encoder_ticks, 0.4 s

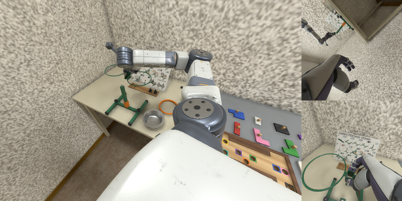R joints 72 78 -68 118 42 -97 132, 529 -470 1136, 49 1 -87, 4 -100 0, 22, tips 15 28 124, 23 65 125, 7 65 125, -10 43 56, -22 42 51. L joints 46 77 -124 116 -106 -74 57, 373 301 970, 98 13 15, -13 99 -1, 38, tips 15 -20 124, 23 -73 126, 6 -73 125, -10 -40 66, -22 -40 59. Torso joints 791. Base. Head -57 47. Camera 93 -67 1502, 37 -57 -74, -84 -54 0
2863,2934,1273,3386,2529,949,3547,22,15,28,124,23,65,125,7,65,125,-10,43,56,-22,42,51,2572,2929,639,3371,840,1211,2691,38,15,-20,124,23,-73,126,6,-73,125,-10,-40,66,-22,-40,59,791,0,0,2048,1398,2586

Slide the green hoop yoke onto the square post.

2885,2873,1237,3448,2521,891,3599,7,16,45,119,22,56,122,5,56,122,-10,43,56,-22,42,51,2572,2930,639,3372,839,1211,2691,38,15,-21,124,23,-74,125,6,-74,125,-10,-40,66,-21,-40,59,790,0,0,2048,1398,2586
